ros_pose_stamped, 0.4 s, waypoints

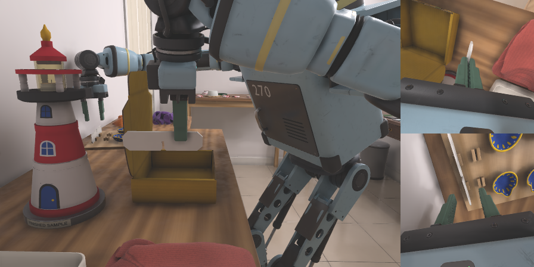R 628 -376 97, -4 3 -100, -96 27 5, 44. L 497 283 184, -9 -25 -96, 34 90 -27, 2. Base. Camera 624 684 287, -36 -90 -25, -93 37 1
right_pose: {position: {x: 0.6276, y: -0.3762, z: 0.0973}, orientation: {x: 0.605, y: -0.796, z: -0.027, w: 0.007}}
right_gripper: {position: 0.0442}
left_pose: {position: {x: 0.4967, y: 0.2834, z: 0.1838}, orientation: {x: -0.176, y: -0.975, z: 0.133, w: 0.024}}
left_gripper: {position: 0.0019}
base: {forward: 0.0000, left: 0.0000, turn_left: 0.000}

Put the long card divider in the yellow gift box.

right_pose: {position: {x: 0.6294, y: -0.3789, z: 0.0832}, orientation: {x: 0.620, y: -0.784, z: -0.002, w: -0.002}}
left_pose: {position: {x: 0.4966, y: 0.2833, z: 0.1839}, orientation: {x: -0.176, y: -0.975, z: 0.133, w: 0.024}}
left_gripper: {position: 0.0000}
base: {forward: 0.0000, left: 0.0001, turn_left: 0.000}
